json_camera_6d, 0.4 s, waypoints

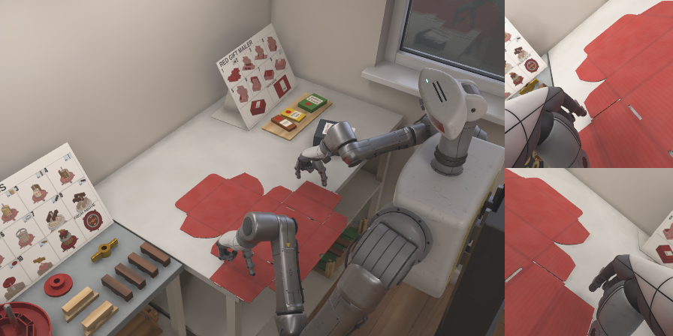R 202 39 1842, 8 81 58, -81 -29 51, 57, tips 10 -1 134, 17 98 136, 6 47 81, -11 43 72. L -46 278 1563, 6 81 58, 80 30 -51, 75, tips 9 10 133, 18 -114 134, 7 -47 80, -11 -43 72. Base. Camera 1257, 1 -77 -64
{"right": {"position": [0.202, 0.039, 1.842], "rotation": [-0.584, 0.512, -0.629, -0.807, -0.290, 0.514], "gripper": 0.057, "thumb": [0.010, -0.001, 0.134], "index": [0.017, 0.098, 0.136], "middle": [0.006, 0.047, 0.081], "ring": [-0.011, 0.043, 0.072]}, "left": {"position": [-0.046, 0.278, 1.563], "rotation": [0.594, -0.497, 0.633, 0.802, 0.303, -0.514], "gripper": 0.075, "thumb": [0.009, 0.010, 0.133], "index": [0.018, -0.114, 0.134], "middle": [0.007, -0.047, 0.080], "ring": [-0.011, -0.043, 0.072]}, "base": [0.000, 0.000, 0.000]}

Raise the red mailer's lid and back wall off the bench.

{"right": {"position": [0.134, 0.005, 1.839], "rotation": [-0.616, 0.494, -0.613, -0.775, -0.240, 0.585], "gripper": 0.047, "thumb": [0.014, 0.015, 0.126], "index": [0.016, 0.107, 0.136], "middle": [0.006, 0.047, 0.080], "ring": [-0.011, 0.043, 0.072]}, "left": {"position": [0.000, 0.256, 1.581], "rotation": [0.768, -0.178, 0.616, 0.601, 0.533, -0.595], "gripper": 0.073, "thumb": [0.009, 0.010, 0.133], "index": [0.016, -0.113, 0.134], "middle": [0.006, -0.047, 0.080], "ring": [-0.011, -0.043, 0.073]}, "base": [0.000, 0.000, 0.000]}
